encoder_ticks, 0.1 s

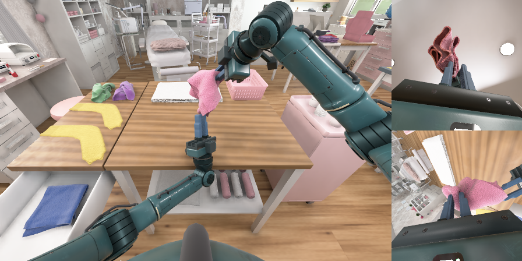R joints 79 26 -52 95 55 -83 -43, 605 -73 1101, 66 32 -68, -71 -1 -70, 13. L joints 35 -5 -58 54 52 83 -100, 537 -15 980, 50 6 87, -69 63 35, 18. Torso joints 343. Base. Head 0 40. Camera 114 0 1281, 77 0 -64, 0 -100 0
2951,2349,1456,3124,2677,1103,1564,13,2445,1992,1384,2668,2640,2994,913,18,343,0,0,2048,2049,2504

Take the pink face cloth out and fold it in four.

2951,2350,1456,3125,2676,1104,1564,8,2451,1993,1389,2677,2643,2981,908,18,343,0,0,2048,2049,2504
